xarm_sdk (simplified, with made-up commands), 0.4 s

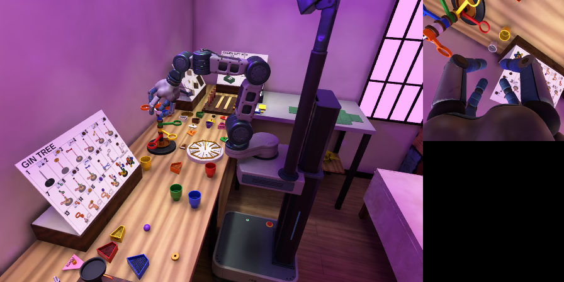R 555 147 340, 51 -3 -86, 24 96 11, 46, tips 0 -32 157, 32 0 158, 0 33 158, -33 0 157. Base. Camera 102 1100 802, 17 -84 -51, -97 -23 4
arm.set_servo_cartesian([554.9, 147.5, 339.6, 172.9, 29.7, 162.5])
arm.set_gripper_position(244)
arm.move_thumb(0.0, -32.2, 157.4)
arm.move_index(32.1, 0.0, 157.8)
arm.move_middle(0.0, 32.8, 157.8)
arm.move_ring(-32.7, 0.0, 157.3)
base.move(0.0, 0.0, 0.0)

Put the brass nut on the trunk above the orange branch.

arm.set_servo_cartesian([498.5, 227.6, 282.7, 172.9, 29.9, 163.2])
arm.set_gripper_position(243)
arm.move_index(32.0, 0.0, 157.8)
arm.move_middle(0.0, 32.7, 157.9)
arm.move_ring(-33.2, 0.0, 158.1)
